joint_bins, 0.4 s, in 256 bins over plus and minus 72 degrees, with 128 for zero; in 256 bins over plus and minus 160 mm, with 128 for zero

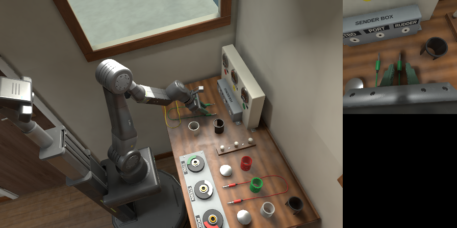R joints -32 24 116 -61 25 -86, 514 150 940, 57 -9 -82, -15 -99 0, 27. Torso joints 396. Camera 296 -598 1940, 3 62 -79, 96 -25 -16

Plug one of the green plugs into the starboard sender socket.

128 130 128 125 129 134 63 128
